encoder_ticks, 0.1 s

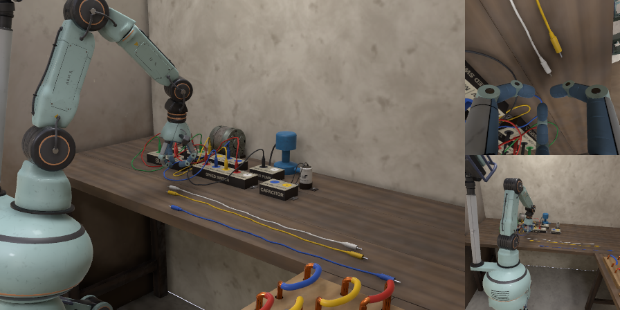R joints 16 4 121 12 46 -150, 350 -73 73, -1 11 -99, -59 80 9, 27, tips 0 -22 132, 19 11 132, -19 11 132. Torso joints 134. Base. Camera -755 -1312 560, 72 64 -26, 67 -75 -1
2225,2098,3428,2188,2572,338,27,0,-22,132,19,11,132,-19,11,132,134,0,0,2048

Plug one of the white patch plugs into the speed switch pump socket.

2225,2103,3439,2189,2556,335,27,0,-22,132,19,11,132,-19,11,132,134,0,0,2048
